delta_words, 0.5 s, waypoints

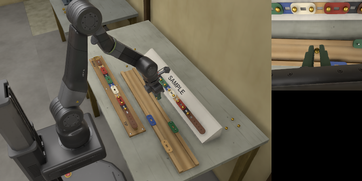R 67 921 894, 23 96 12, 48 0 -87, 12. Base. Camera 1020, -4 70 71, 100 5 0

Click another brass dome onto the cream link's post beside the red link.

R left 184 down 18 away 87 tipaway 0 close 12 B500500500
